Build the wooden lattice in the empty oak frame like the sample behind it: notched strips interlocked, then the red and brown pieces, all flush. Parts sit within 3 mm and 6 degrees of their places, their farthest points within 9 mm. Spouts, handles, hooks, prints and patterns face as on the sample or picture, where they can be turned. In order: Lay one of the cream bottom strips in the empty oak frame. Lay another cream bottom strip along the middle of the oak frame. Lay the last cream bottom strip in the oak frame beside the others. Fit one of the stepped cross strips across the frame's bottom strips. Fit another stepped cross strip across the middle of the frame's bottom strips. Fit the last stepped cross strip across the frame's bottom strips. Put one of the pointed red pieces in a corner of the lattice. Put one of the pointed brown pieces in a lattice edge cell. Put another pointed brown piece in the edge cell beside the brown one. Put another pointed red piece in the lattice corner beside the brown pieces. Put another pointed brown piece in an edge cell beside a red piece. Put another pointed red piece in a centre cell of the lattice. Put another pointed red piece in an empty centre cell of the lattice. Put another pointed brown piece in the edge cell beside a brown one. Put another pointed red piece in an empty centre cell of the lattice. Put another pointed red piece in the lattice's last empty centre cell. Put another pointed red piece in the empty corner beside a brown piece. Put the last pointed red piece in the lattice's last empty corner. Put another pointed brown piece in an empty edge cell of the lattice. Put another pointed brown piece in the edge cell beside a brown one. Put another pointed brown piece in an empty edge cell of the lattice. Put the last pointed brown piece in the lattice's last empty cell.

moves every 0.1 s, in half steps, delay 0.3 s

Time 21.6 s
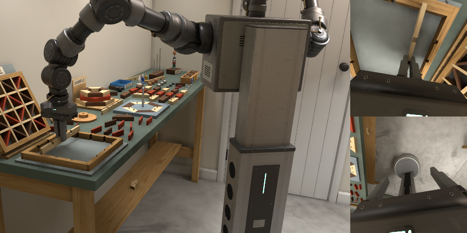C518 R591557683500600500598500520110e652473687 L409621535502600503405501530007e452506524

L496504500
L498506501497500502500
L498508501
L500512500
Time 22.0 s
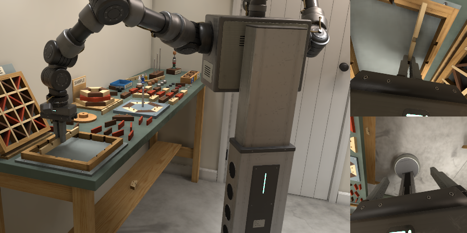C518 R591557683500600500598500520110e652473687 L408622535502600502405501530007e451507525

L501512502500502500500
L501512502
L501512502
L500512500500500500500
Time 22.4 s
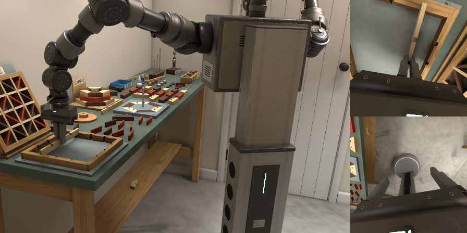C518 R591557683500600500598500520110e652473687 L408623535501600500405501530007e450508525

L500510500
hold
hold
hold
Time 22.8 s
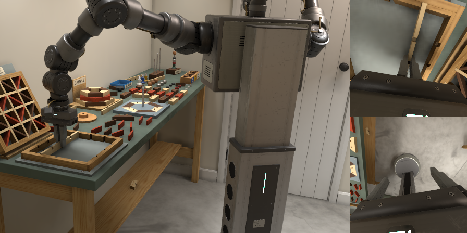C518 R591557683500600500598500520110e652473687 L408626535501600500405501530007e450510525

L500500500500500500513
hold
hold
hold
L501488502e505496497
